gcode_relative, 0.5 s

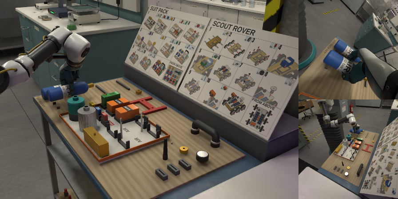R 418 -293 48, 0 0 -100, 36 93 -1, 42, tips 15 18 124, 23 75 125, 6 75 125, -10 41 58, -21 40 53. Base. Camera -328 -1236 535, 73 54 -42, 59 -81 0

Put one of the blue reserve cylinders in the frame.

G91 G1 X0.7 Y-0.4 Z27.9 A0.1 B0.1 C-16.4 S27.2
M100 (ring) -0.7 2.0 -2.4
M100 (little) -0.2 0.7 -1.5
